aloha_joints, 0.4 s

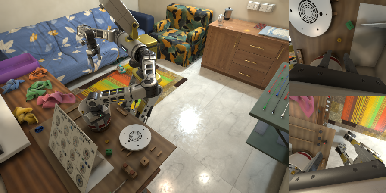R joints 98 41 -74 129 -72 102 -44, 300 -121 289, 0 0 -100, -71 -70 0, 102. L joints 94 64 -100 91 -88 83 -56, 464 369 157, 0 0 -100, 99 12 0, 39. Torso joints 399. Base. Camera 546 1040 927, -37 -65 -67, -86 52 -3
[1.640, 1.110, -1.752, 1.584, -1.543, 1.453, -0.978, 0.36, 1.712, 0.707, -1.300, 2.248, -1.256, 1.782, -0.764, 0.93, 0.399, 0.000, 0.000, 0.000]

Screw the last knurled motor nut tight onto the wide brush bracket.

[1.482, 1.084, -1.784, 1.485, -1.593, 1.277, -0.577, 0.39, 1.712, 0.708, -1.300, 2.248, -1.255, 1.781, -0.764, 0.93, 0.399, 0.000, 0.000, 0.000]
